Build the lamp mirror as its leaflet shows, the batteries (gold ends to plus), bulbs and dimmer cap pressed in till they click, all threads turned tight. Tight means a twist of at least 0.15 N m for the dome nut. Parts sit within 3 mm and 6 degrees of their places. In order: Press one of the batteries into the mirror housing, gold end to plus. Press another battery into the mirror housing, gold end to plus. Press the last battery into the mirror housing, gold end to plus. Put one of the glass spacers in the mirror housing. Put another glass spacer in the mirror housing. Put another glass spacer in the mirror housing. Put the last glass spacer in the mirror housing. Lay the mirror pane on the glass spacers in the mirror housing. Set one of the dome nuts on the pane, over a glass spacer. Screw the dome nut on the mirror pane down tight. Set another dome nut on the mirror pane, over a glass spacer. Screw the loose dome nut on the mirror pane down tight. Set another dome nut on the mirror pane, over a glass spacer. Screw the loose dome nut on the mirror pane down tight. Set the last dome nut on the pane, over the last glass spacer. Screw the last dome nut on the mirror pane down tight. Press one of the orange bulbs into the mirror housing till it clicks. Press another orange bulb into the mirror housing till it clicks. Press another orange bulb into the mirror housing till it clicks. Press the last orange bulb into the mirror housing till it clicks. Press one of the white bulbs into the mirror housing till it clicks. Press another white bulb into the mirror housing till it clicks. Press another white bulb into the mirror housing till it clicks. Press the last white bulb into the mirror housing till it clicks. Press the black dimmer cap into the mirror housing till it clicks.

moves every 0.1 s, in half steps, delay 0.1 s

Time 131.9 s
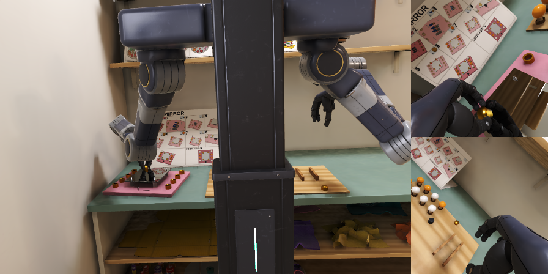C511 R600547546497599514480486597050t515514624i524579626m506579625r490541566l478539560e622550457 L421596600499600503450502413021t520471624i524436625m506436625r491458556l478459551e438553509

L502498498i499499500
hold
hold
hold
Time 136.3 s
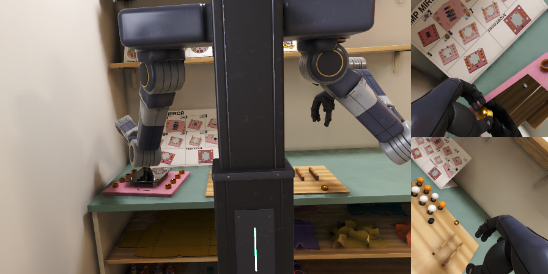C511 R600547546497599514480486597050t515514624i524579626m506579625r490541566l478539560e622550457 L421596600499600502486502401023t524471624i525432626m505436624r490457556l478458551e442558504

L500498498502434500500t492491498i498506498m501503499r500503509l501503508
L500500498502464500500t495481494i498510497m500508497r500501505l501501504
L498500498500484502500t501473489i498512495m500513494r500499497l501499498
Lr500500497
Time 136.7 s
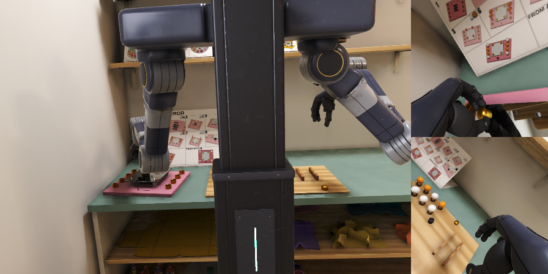C511 R600548546497599514480486597050t515514624i524579626m506579625r490541566l478539560e622550457 L422596600499600502528502404017t518469624i523437624m506436625r490459563l479461558e449562501

Lt502475490m500513494r500500497l500500498
Lt502475490m499514494r500500497l500500498
Ll500500498
L496496500500506500500r500499497l500499498
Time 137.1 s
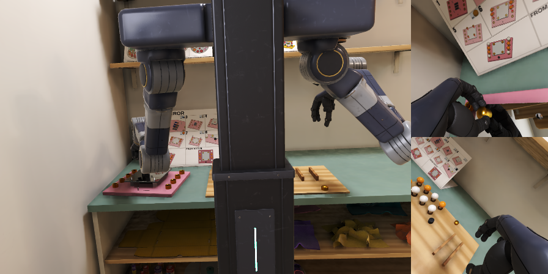C511 R600547546497599514480486597050t515514624i524579626m506579625r490541566l478539560e622550457 L422596600498600502529502404016t518468624i524438624m506437624r490459559l479460554e450562500

L496498498500532500500
L496498498500560500500t502474490i498511497m500513495r500499498l500499498
L498498498500574500500
L498498498500576500500
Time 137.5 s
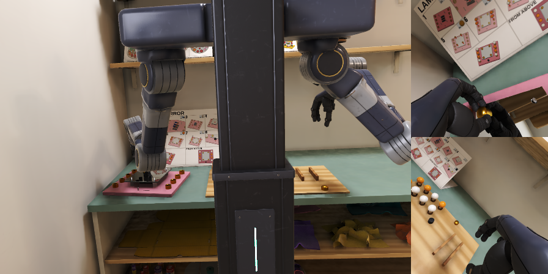C511 R600547546497599514480486597050t515514624i524579626m506579625r490541566l478539560e622550457 L421596600498600501499501400014t523467623i523437624m506438624r490458557l478459552e447561501

L500498500502574500500t495477491i498513496r500499499l500499499
L502498498502566500500t491477491i498514495
L504496498500540498500
L506496495500514498500t486479491m500508496
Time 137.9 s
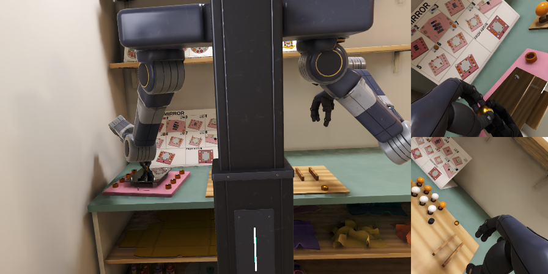C511 R600547547497599514480486597050t515514624i524579626m506579625r490541566l478539560e622550457 L420597600499600503451502413011t530464623i523436625m505441624r490457556l478458551e438554508

hold
Lt484479491m501507496
Lt493484494i499511496m501505497
L502498498t496495499i500504499m501502499
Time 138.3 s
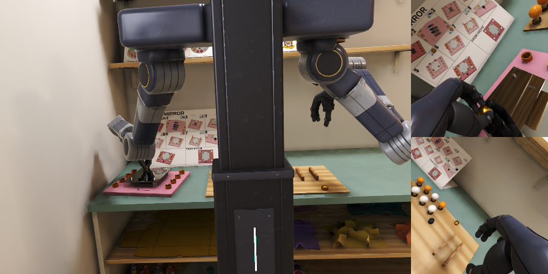C511 R600547546497599514480486597050t515514624i524579626m506579625r490541566l478539560e622550457 L420597600499600503449502414011t529464622i523436625m505441624r490457556l478458551e437553509

L500500498t500501500i500499500m500499500
Lt500502500i500498500m500498500
L502496498t499503500i500497500m500496500
L502492498t499504500i500496500m500496500
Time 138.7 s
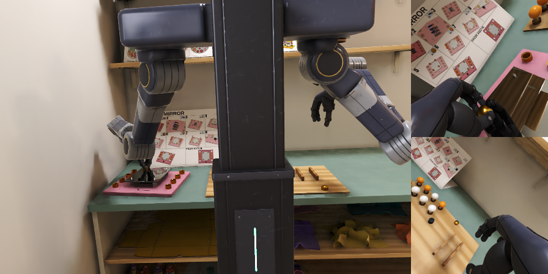C511 R600547546497599514480486597050t515514624i524579626m506579625r490541566l478539560e622550457 L420597600500600503449502414015t531466623i523434625m505439624r490457556l478458551e437553509

L504488498t494507501i500496500m500494501r500501502l500501502
L521476490t490509501i500496500m501492501r500501504l500501503
L546466479t489508501i500498500m501493501r500503505l501502506
L573472468t491505501r500501506l500501504
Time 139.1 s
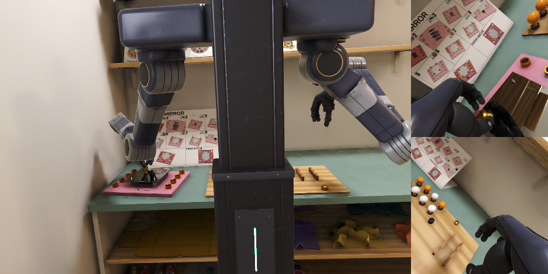C511 R600547546497599514480486597050t515514624i524579626m506579625r490541566l478539560e622550457 L424593599500600503449502414029t523474623i523429625m505432625r490459559l478459553e438554508

L591486462498500500500t494502501l500500503
L598496460r500500504l500500502
L598500460t498500500
L600502457m501499500r500500502l501501503
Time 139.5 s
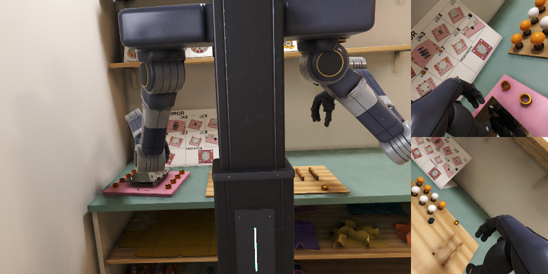C511 R600547546497599514480486597050t515514624i524579626m506579625r490541566l478539560e622550457 L444590591499600502449502414033t516477624i523429625m506429625r490460564l478460557e446562500

L600502459l501501502
L598502460
L598502460
L598500460500498500500
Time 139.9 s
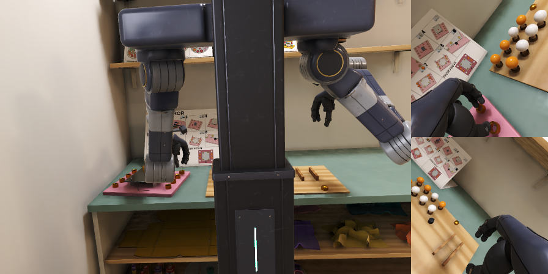C511 R600547546497599514480486597050t515514624i524579626m506579625r490541566l478539560e622550457 L466591582499600502449502414034t515477624i523429625m507428625r490460566l479461560e455567490

L598500458
L598502458498500498500
L596502460
L596502460
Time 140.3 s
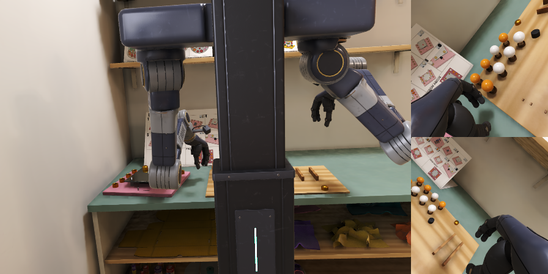C511 R600547546497599514480486597050t515514624i524579626m506579625r490541566l478539560e622550457 L488591573500600501449501414034t515477624i523429625m507428625r490460566l479461560e460570482

L598500460
L598500460500498500500
L598500460
L598502458
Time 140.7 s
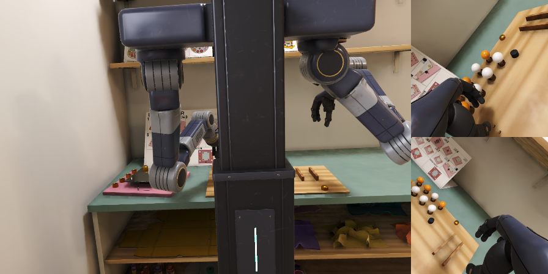C511 R600547546497599514480486597050t515514624i524579626m506579625r490541566l478539560e622550457 L510591565499600501450501413034t515477624i523429625m507428625r490460566l479461560e463570479

L596502460
L596500460
L596500460
L598502458e519490546
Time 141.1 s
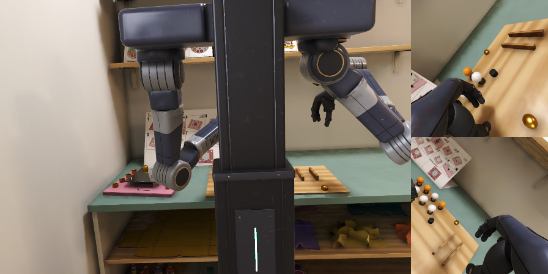C511 R600547546497599514480486597050t515514624i524579626m506579625r490541566l478539560e622550457 L532592556499600501450501413034t515477624i523429625m507428625r490460566l479461560e465570483

L598502458
L596500460500498498500
L596500460
L596500460
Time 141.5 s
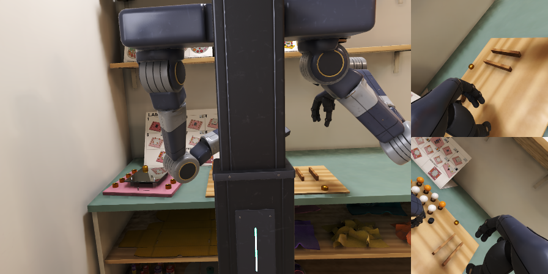C511 R600548546497599514480486597050t515514624i524579626m506579625r490541566l478539560e622550457 L554592547499600501451501413034t515477624i523429625m507428625r490460566l479461560e471567494

L598500458
L598500458
L596500458498500498500
L596498460
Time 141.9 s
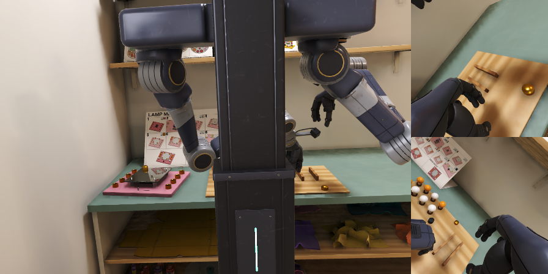C511 R600548546497599514480486597050t515514624i524579626m506579625r490541566l478539560e622550457 L577593539499600501451500413034t515477624i523429625m507428625r490460566l479461560e485561502

L592498460
L579500466
L560500474
L533498485
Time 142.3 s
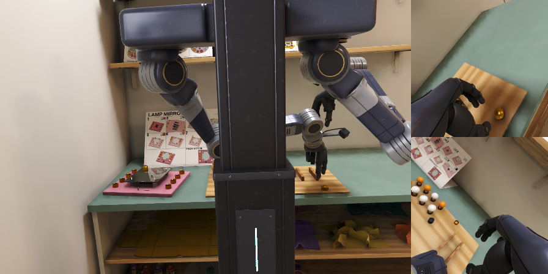C511 R601548546497599514480486597050t515514624i524579626m506579625r490541566l478539560e622550457 L597593531500600500451500413034t515477624i523429625m507428625r490460566l479461560e505550503

hold
hold
hold
hold
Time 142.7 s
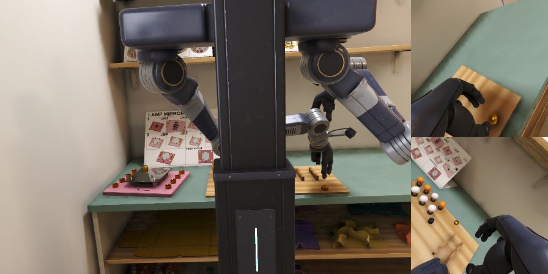C511 R600547546497599514480486597050t515514624i524579626m506579625r490541566l478539560e622550457 L599593530500600500451500413034t515477624i523429625m507428625r490460566l479461560e506550502

hold
hold
L496498498
hold
hold
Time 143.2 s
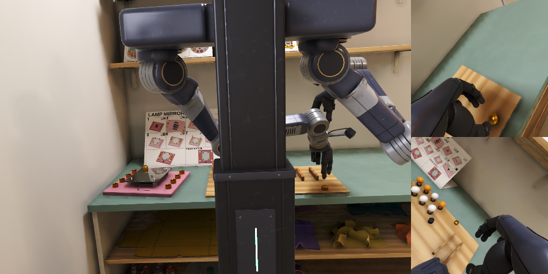C511 R601548546497599514480486597050t515514624i524579626m506579625r490541566l478539560e622550457 L598593530500600500451500413034t515477624i523429625m507428625r490460566l479461560e506550502

hold
L496518498
L496538496
L496544496
L498540498t500496500i501503500m500503500
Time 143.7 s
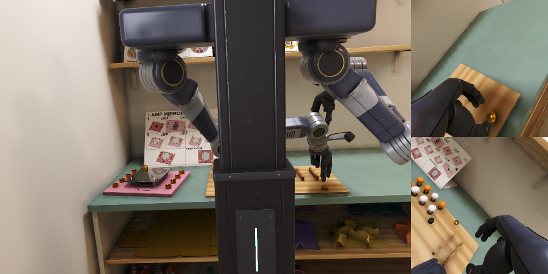C511 R600548546497599514480486597050t515514624i524579626m506579625r490541566l478539560e622550457 L598597530500600500451500413034t515477624i523429625m507428625r490460566l479461560e506551502

L498534498i501504500m500504500
L498522496t500496500m500504500
L498510496t500496500i500504500m500504500
Lt500496500i500504500m500504500
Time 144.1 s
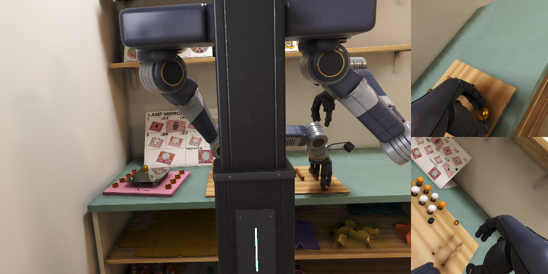C511 R600548546497599514480486597050t515514624i524579626m506579625r490541566l478539560e622550457 L598605530500600500451500413027t515474624i524432625m507432625r490460566l479461560e505552500

Li500504500m500504500
Lt500496500i500504500m500504500
Lt500501500i500502500m500504500
Lt500499500i499500500m499500500
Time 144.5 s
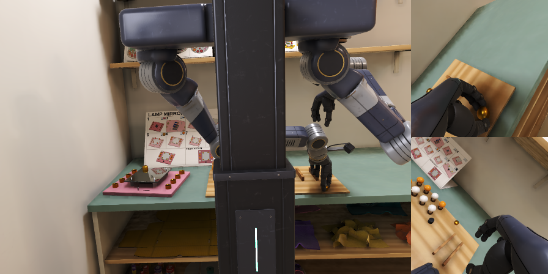C511 R600547546497599514480486597050t515514624i524579626m506579625r490541566l478539560e622550457 L598605530500600500451500413020t515472625i524437625m507437625r490460566l479461560e505552500

L498498500t500493498i499502499m500502499l500500499
L498494498t501486496i499505498m500504498r500500497l500500497
L498482498t501483495i499507498m500506497l501500497
L496468500t501485496i499508498
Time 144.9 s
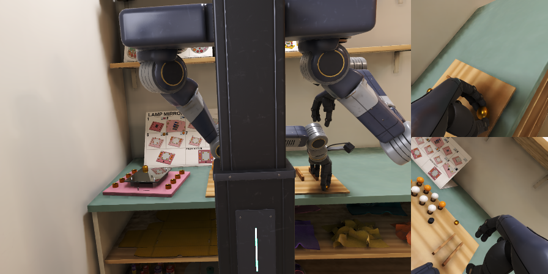C511 R600548546497599514480486597050t515514624i524579626m506579625r490541566l478539560e622550457 L598604530500600500451500413018t515469624i524437625m507437625r490460564l479461558e505552500

L488448503500498500500m499507497r500500497l501499498e495494515
L475434507t501489497i499507498m500506498l500500498
L446442522500496500500t501491497m500505498r500500497l500500498
L417462533t501489497r500500497l500500498
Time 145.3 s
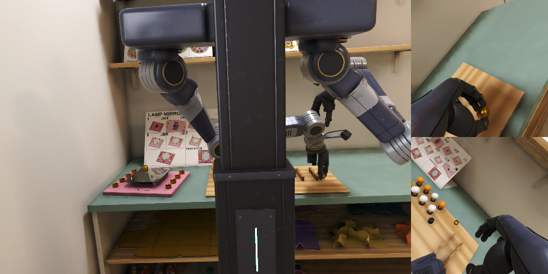C511 R601548546497599514480486597050t515514624i524579626m506579625r490541566l478539560e622550457 L594593531500600500452500412017t515469624i524437625m506437625r491460561l479460555e503552503

L402480540500494502500t501487496i499508498m499506498l500499498
L398494541500494502500t501486496r499499497l500499498
L398500541500494500500l500499498
L398500541500494500500m500506498
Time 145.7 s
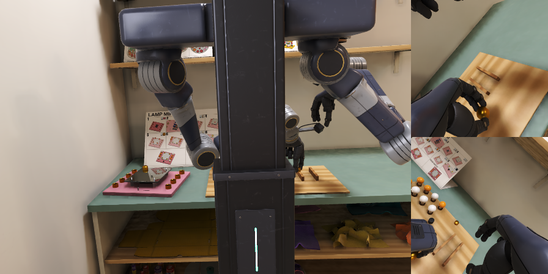C511 R600547546497599514480486597050t515514624i524579626m506579625r490541566l478539560e622550457 L573589540500600500456500410017t515469624i524437625m506438625r490459558l479460553e488559503

L400498541500496502500
L400498541500496502500t502486496r500499499l500499499
L398500541500494500500
L398500541500494500500
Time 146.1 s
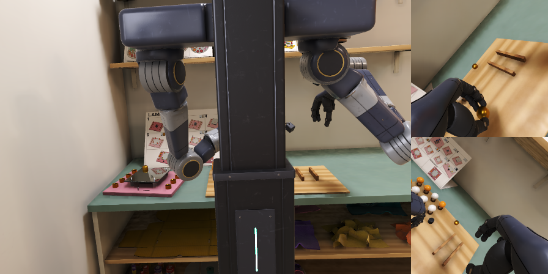C511 R600547546497599514480486597050t515514624i524579626m506579625r490541566l478539560e622550457 L551589550500600500459500409017t515469624i524437625m506438625r490459557l478459551e474566496

L400498541500494502500r500498499
L400498541500494502500
L400500541500494500500
L400500541500494500500t501487497m500505498
